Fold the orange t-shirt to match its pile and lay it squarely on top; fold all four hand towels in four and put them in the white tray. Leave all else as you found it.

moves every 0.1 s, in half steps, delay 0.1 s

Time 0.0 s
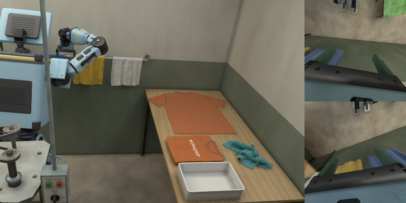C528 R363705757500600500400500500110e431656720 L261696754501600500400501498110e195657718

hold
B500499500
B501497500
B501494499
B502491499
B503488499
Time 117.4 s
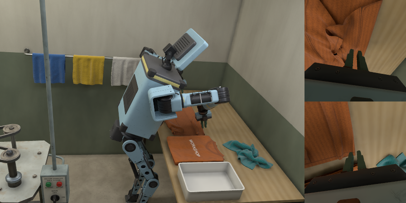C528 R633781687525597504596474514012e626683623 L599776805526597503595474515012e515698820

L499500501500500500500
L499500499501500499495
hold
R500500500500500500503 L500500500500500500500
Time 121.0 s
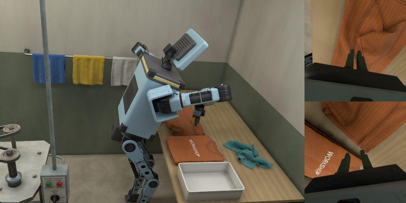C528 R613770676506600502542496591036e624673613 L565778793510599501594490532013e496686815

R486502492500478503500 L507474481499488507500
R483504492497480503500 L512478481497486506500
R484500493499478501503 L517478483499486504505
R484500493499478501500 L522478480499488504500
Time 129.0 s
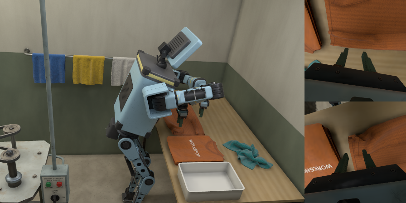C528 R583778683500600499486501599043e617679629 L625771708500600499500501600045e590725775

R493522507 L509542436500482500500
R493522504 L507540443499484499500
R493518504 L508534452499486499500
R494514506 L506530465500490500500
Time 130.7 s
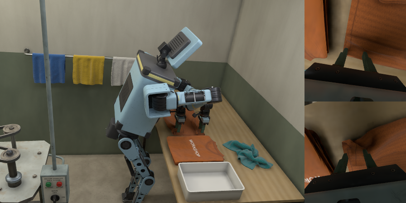C528 R583792685500600499486501599046e618690635 L626792691500600500484500599045e591735759

hold
R500500500 L500500500
hold
L500502500
R500502500 L500504500
R500504500 L500506500
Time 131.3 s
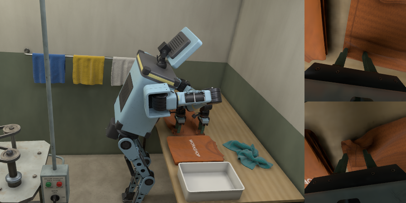C528 R583793685500600499486501599046e618691636 L626793691500600500484500599045e590736759

R500506500 L500506500
R500506500500500500493 L500508500500500500495
L500508500
R500502500 L499508499
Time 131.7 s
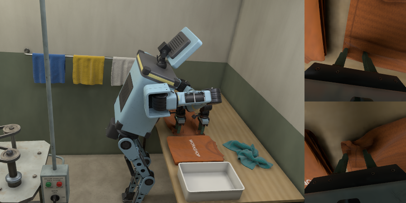C528 R583794685500600499486501599039e618692636 L626795692500600500484500599040e590737759

R500502500 L499508499
R500504500 L500508500
R500506500 L500508500
R500506500 L500508500
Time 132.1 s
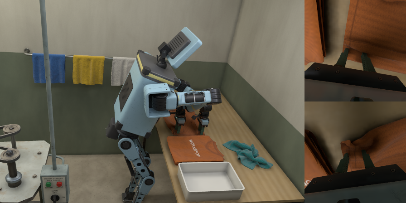C528 R583795685500600499486501599039e618692636 L626796691500600500484500599040e590737759

R500506500
R501506501
R501506501
R500506500
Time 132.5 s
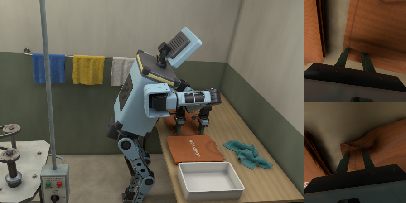C528 R583796685501600499486501599039e618693636 L626796691500600500484500599040e590737758

hold
L500506500
R501506499
hold
hold
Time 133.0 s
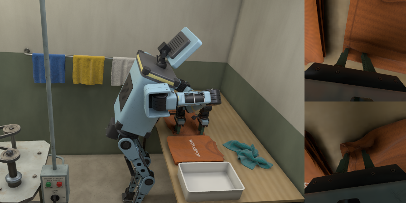C528 R583796685501600500486500599039e618693636 L626796691500600500484500599040e590737758

R500504500
hold
hold
R501506499
hold
hold
L500508500
R500504500
hold
R501506499 L500506500
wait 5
L500508500
hold
hold
L500506500
hold
hold
L500508500
hold
hold
hold
L500506500
hold
hold
L500508500
hold
hold
hold
L500506500
hold
R500506500499500501494 L500508500499500501493
hold
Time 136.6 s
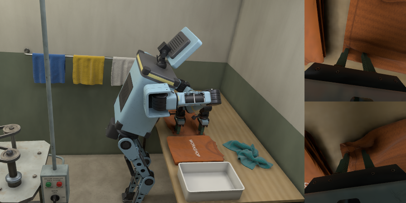C528 R583796685500600500485500599039e618693636 L626796691500600500484500599039e590737758

L499506501500500500500
hold
R501506496499500499493 L501508501500500500493
hold
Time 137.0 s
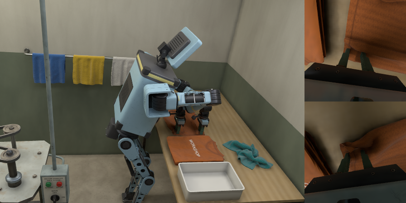C528 R583796686500600500485500599027e618694636 L626796691501600499485501599028e590737759

hold
hold
R500506497499500501493 L499508501500500500493
hold
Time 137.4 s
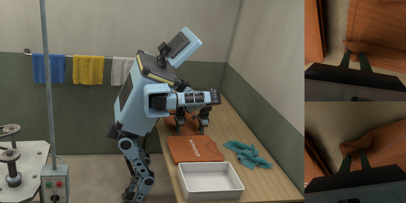C528 R583796686500600500485500599020e618694636 L626796691501600499485501599021e590737759

hold
hold
R500506497497500500493 L500508500501498501492
hold
R501506496497502500494 L500506503500500500494
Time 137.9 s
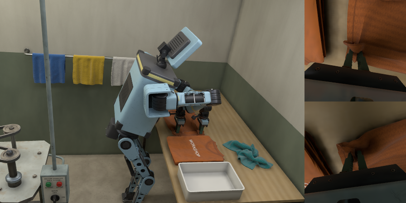C528 R583796686500600500485500599014e618694636 L626796691501600499484501599015e590737758

hold
R501506496500500500500 L500508500501500501494
L500508500501500501495
hold
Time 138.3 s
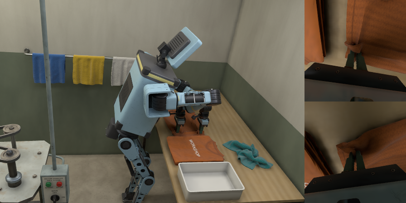C528 R583796686500600500486500599008e618694636 L626796691501600499484501599008e590737759

hold
hold
hold
hold
hold
L500506500
hold
L500508500
hold
hold
R501508499
hold
R501506496
hold
hold
hold
hold
hold
hold
hold
hold
hold
hold
L500506500
hold
L500508500
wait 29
L500506500
hold
R503502497 L500502500
R501498496 L500498500
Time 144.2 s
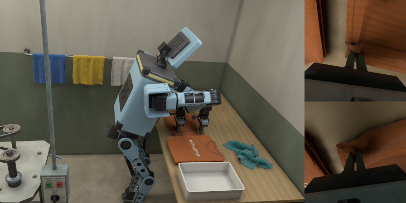C528 R583796686500600500486500599008e618693635 L626796691501600499485501599009e590737759

R501492496 L500494500
R501486496 L499488499
R501480496496500499495 L499480496497500500500
R501476493493500499500 L501474493493500499500
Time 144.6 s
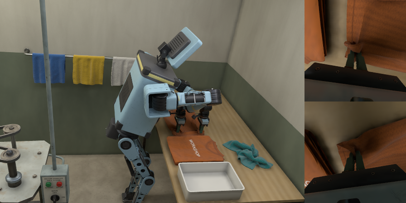C528 R584793685500600499486501599006e618691635 L626794691501600499485501599008e590736759

R501470490492500500500 L503468491492500500500
R501464490493500499500 L501464490493500499500
R503468491493500499500 L501466490494500500500
R501476493 L501474493
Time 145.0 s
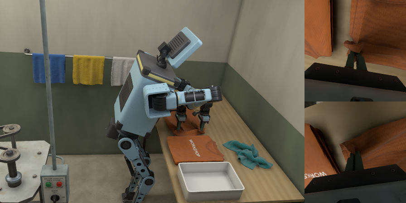C528 R584786683501600494486506599003e617685635 L627786689502600494485506599008e591734760

R501486496 L500486497497500500500
hold
L500502500
hold
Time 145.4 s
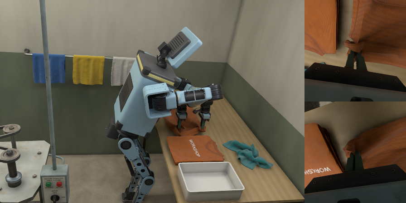C528 R584784682501600493486507599003e617684634 L627784689501600492485508598008e591734761

hold
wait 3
R500508497 L501508499503500500500
R500516497503500500500 L500516497
R500522494504500501500 L500524494504500501500
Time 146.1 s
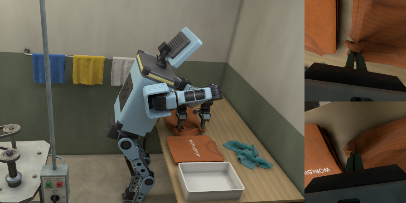C528 R584786682501600493486507599003e617685634 L627785688501600493485507599008e591735760

R501524493506500500500 L500530494504500501500
R501526493507500501500 L501532496506500500500
R500526494e504514493 L501530496506500500500
R500522494504500501500 L501524496506500500500
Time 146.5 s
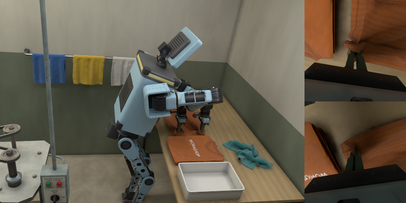C528 R584791680500600497486503599003e618689632 L627792687501600497484503599008e591737756

R499518496504500501500 L500520497
R500510497503500500500
L499504499
hold
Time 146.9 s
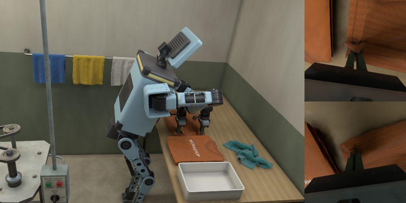C528 R584793680500600499486501599003e619691631 L627794687501600499485501599008e590737755

hold
hold
R500502500500500500510
hold
hold
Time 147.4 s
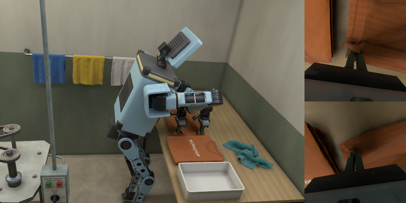C528 R584794680500600499486501599014e619691631 L627795687501600499485501599008e590737755

hold
R500500500500500500517
hold
hold
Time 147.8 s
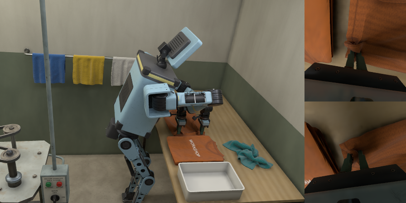C528 R584794680500600499486501599031e619691631 L627794687501600499485501599008e590737755

hold
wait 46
R500500500500500500515
hold
hold
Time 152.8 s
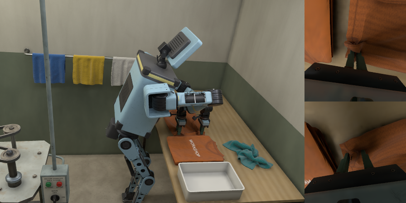C528 R584794680500600499486501599045e619691631 L627795687501600499485501599008e590737755

hold
R501498499
R501488496
R500478494500500500505
R501472496
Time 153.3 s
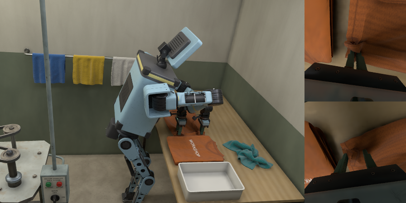C528 R584791679500600499486501599051e619689629 L627795687501600499485501599008e590737755

R500470500
R499472510
R495478520
R493482527
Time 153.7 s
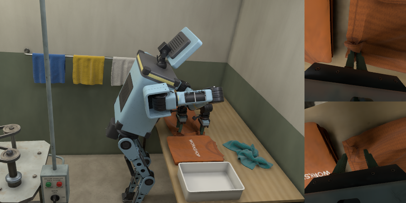C528 R584785681500600499486501599050e618685630 L627795687501600499485501599008e590737755

R495488528
R496494518
hold
hold
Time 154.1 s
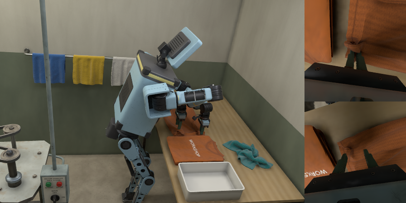C528 R583784685500600499486501599050e617684633 L627795687501600499485501599008e590737755

hold
R493504493
R483510486e500504503
R478518482e499506510
R479522485e500514508
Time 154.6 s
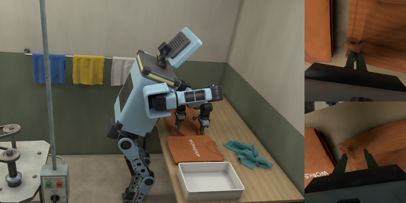C528 R581785683500600499486501599050e617685633 L627794687501600499485501599008e590737755

R483526489
R491528492
R497530497 L500502500501500501500
R499524499
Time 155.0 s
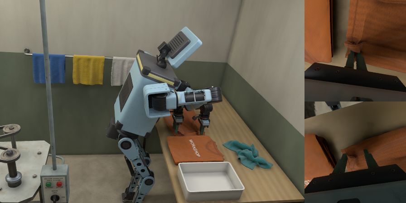C528 R578791681500600499486501599050e618691635 L627795687501600499485501599008e590737755

R500514500
hold
R500500500
hold
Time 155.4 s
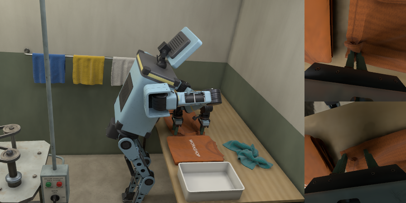C528 R578794681500600499486501599050e618692635 L627795687500600499485501599008e590737754

hold
R500502500
R500504500
R500506500
R500506500500500500492
hold
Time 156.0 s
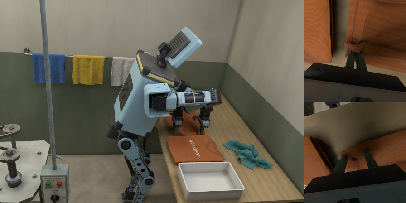C528 R578795681500600499486501599050e618693635 L627795687500600499485501599008e590737754

R500504500
R500506500
R500506500500500500493
R500506500
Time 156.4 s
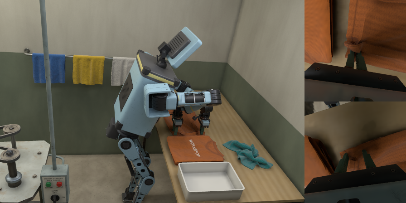C528 R578795681500600499486501599037e618694635 L627795687500600499485501599008e590737754

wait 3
R500504500
hold
hold
R500504500500500500493
hold
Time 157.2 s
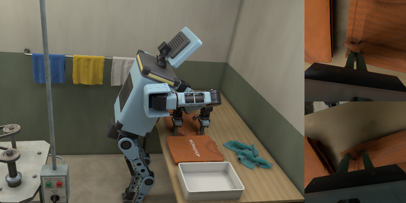C528 R578796681500600499486501599036e618694635 L627795687500600499485501599008e590737754

hold
hold
R500506500500500500492
hold
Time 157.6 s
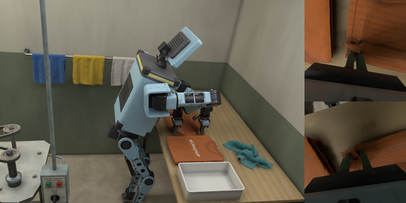C528 R578796681500600499486501599024e618694635 L627795687500600499485501599008e590737754

R501504499
hold
R500504500500500500492
hold
R500506500
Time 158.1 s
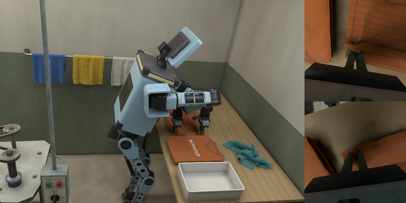C528 R578796681501600499486501599016e618694635 L627795687500600499485501599008e590737754

hold
R499504499501500501493
hold
hold
hold
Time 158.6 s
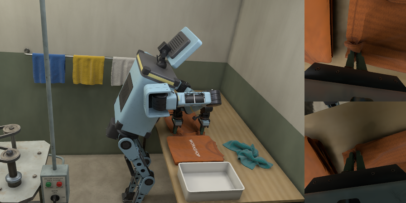C528 R578796681500600500486500599009e618694635 L627794687500600499485501599008e590737754

hold
R500506500
hold
R500504500
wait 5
R500506500
hold
hold
R500504500
hold
hold
hold
hold
R500506500
hold
hold
hold
R500504500
hold
hold
hold
hold
R500506500
hold
hold
hold
R500504500
hold
hold
hold
R500506500
hold
hold
R500504500
hold
hold
hold
hold
R500506500
hold
hold
R500504500
hold
hold
hold
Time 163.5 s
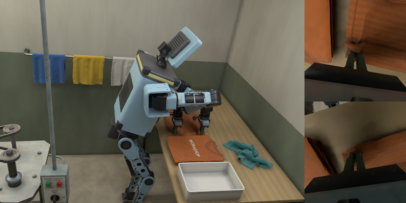C528 R578796681500600500486500599009e618694635 L627794687500600499485501599008e590737754

R500506500
hold
hold
R500504500
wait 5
R499500499 L501498499
R500496497 L501494499
R501492499500500500495 L500490497
R501486499 L500488497
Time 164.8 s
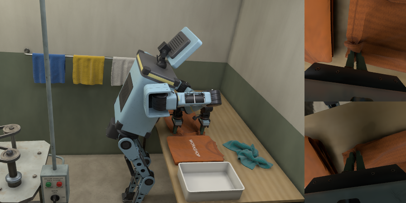C528 R578795681500600500486500599008e618693634 L627794687500600499485501599008e591737754

R501480496496500499500 L501484496497500500500
R501474493493500499500 L500478494493500499500
R501466490493500499500 L498470493493500499500e506488511
R503462489493500499500 L500466492493500499500e509484508
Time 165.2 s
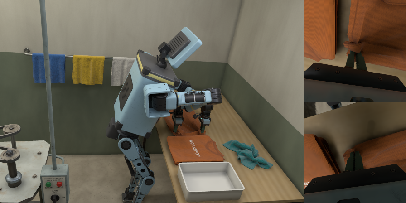C528 R578790680501600497486503599003e618688634 L627789686501600496485504599008e591735756

R501464490493500499500 L503468491494500500500
R501472493 L501474493
R500484494497500500500 L500486497497500500500
hold
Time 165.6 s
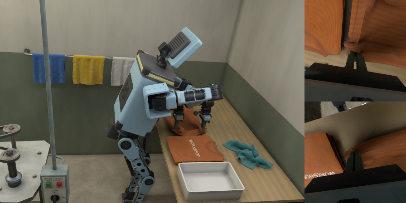C528 R578783678501600493486507599003e617683633 L627783684501600493485507599008e592733756

hold
hold
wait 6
R501500501
R504500501 L503500500 B499500500
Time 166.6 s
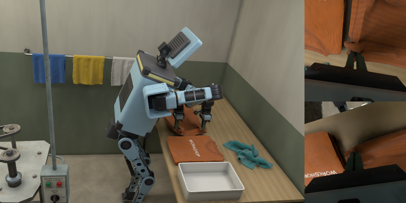C528 R578783678501600492486508599003e617683633 L627783684501600492485508598008e592733757

R509500503 L508500500 B496500500
R511500503 L513500501 B493499500
R514500503 L516500504 B491499500
R518500504 L520498505 B490499500
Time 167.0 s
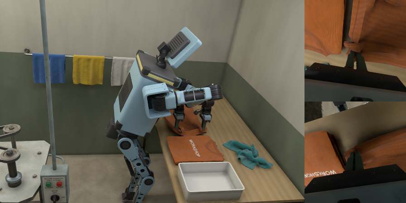C528 R578783678501600492486508599003e615683632 L628783684501600492485508598008e590733755

R524500507 L524498507 B488499500
R526500508 L527500507 B486499500
R526500508 L526500505 B485499500
R527500507 L526500505 B485498500
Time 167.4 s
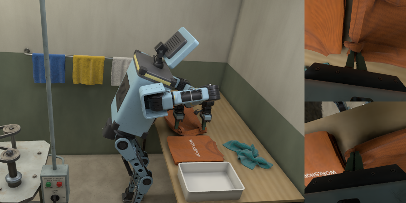C528 R578783678501600492486508599003e610683628 L627783684501600492485508598008e585731753

R530500507 L530500507 B485498500
R530502507 L531500505501500499500 B485499500
R527500507e499494499 L527500507 B486499500
R523500508 L526500508 B487499500
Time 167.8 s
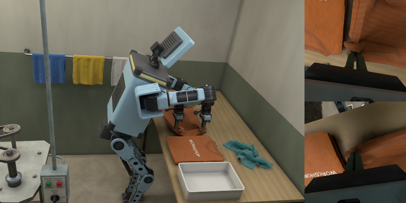C528 R578783677501600492486508599003e603683625 L627783684501600492485508599008e580730749

R521500507 L523500505 B488499500
R518502504 L520500502 B490499500
R516500504 L516500504 B492499500
R511500503 L511500503 B495499500
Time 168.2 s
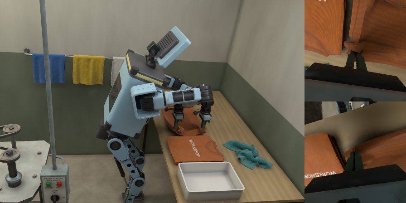C528 R578783677501600492486508599003e599683624 L627783684501600492485508599008e576729746

R506500503 B497500500
L503500500
hold
R500500500 L501500501
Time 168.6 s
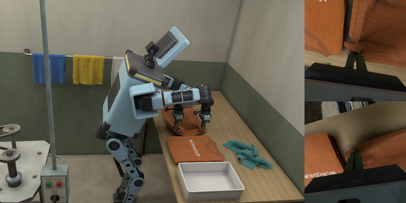C528 R577783678501600492486508599003e598683623 L627783684501600492485508599008e576728746

hold
L500500500
hold
hold
R500492494497500500500 L503492494497500500500
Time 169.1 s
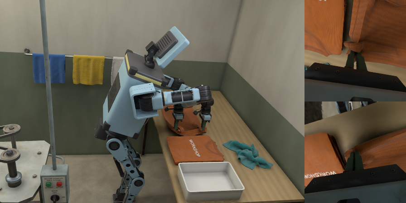C528 R578783678501600492486508599003e598683623 L627783684501600492485508599008e576728746

R498482487496500499500 L503482489
R498472479496500499500 L504472482496500499500
R498468473493500499500 L505466474493500499500
R498462468490500499500 L508460469490500499500
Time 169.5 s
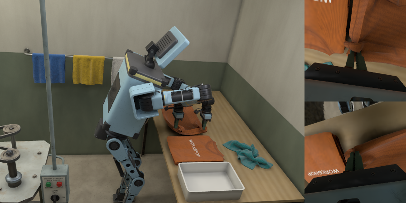C528 R577778674502599490486510598003e598678621 L628779681502599490485511598008e576727744

R498458465490500499500 L508456466490500499500
R501456459490500499500 L508456463490500499500
R502458458487500499500 L508456460490500499500
R502460458487500499500 L508458460490500499500
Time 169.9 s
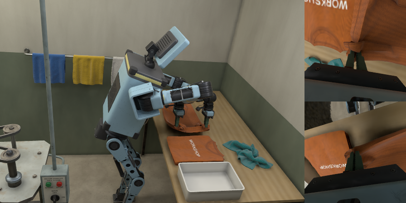C528 R577769666502598483486518597003e596671615 L629769674503598482485518597008e578723740

R503460456489500497500e488460475 L506458459489500497500
R503460453490500499500 L506460456489500497500
R503462453490500499500 L508460455490500499500
R506464450489500497500 L509462453490500499500
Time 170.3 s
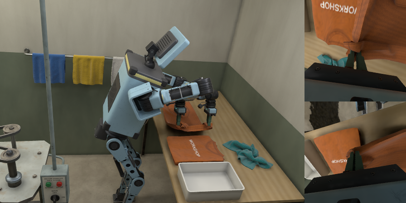C528 R577761657503597475486525596003e593663608 L631761664504597474485526595008e579719734

R506464450487500499500 L508464452489500497500
R506466450489500500500 L508466452490500496500
R505468452490500499500e481474462 L506468453491500497500e502474466
R505472455491500497500e481476468 L506472456492500500500
